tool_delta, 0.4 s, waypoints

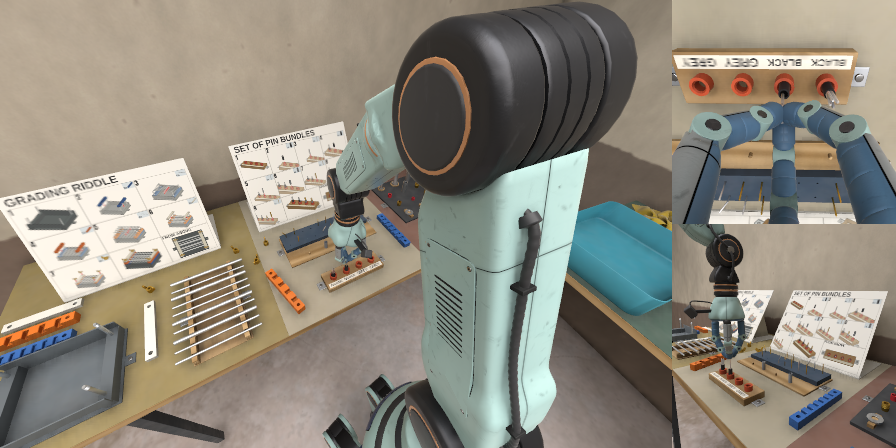R 30 547 417, 2 100 1, -100 2 4, 0, tips 0 -8 146, 6 3 146, -7 4 146. Base. Camera 638, 0 71 71, 100 0 0

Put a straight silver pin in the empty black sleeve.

R500501525501499500500t500505498i495496497m506496496
